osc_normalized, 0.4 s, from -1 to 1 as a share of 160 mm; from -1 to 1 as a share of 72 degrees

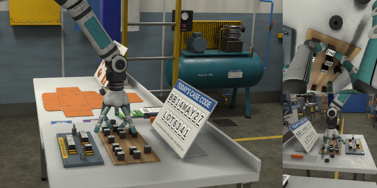R 660 63 27, 0 0 -100, 79 -61 0, 91, tips 0 -22 147, 111 -36 130, 12 17 147, -69 95 129, -111 -36 130. Base. Camera 178 -1453 563, 35 90 -25, 93 -35 2

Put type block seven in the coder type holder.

[0.000, 0.000, 0.000, 0.000, 0.000, 0.000, 0.08, 0.000, 0.028, -0.007, 0.000, 0.000, 0.000, -0.016, -0.021, -0.006, 0.000, 0.000, 0.000, 0.000, 0.000, 0.000, 0.000, 0.000, 0.000]
